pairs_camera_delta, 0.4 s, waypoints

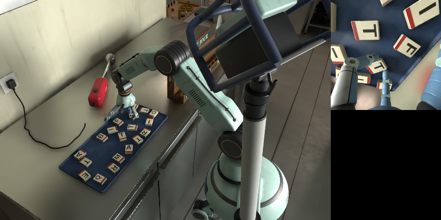R -190 31 1403, 2 75 66, -79 -39 47, 100, tips 0 -27 146, 98 57 127, -29 17 147. Base. Camera 971, -1 -75 -66

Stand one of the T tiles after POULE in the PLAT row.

position x=+0 y=+0 z=+0 grip=-7 thumb thumb_x=+0 thumb_y=+2 thumb_z=+0 index index_x=+0 index_y=+0 index_z=+0 middle middle_x=+8 middle_y=-5 middle_z=+0
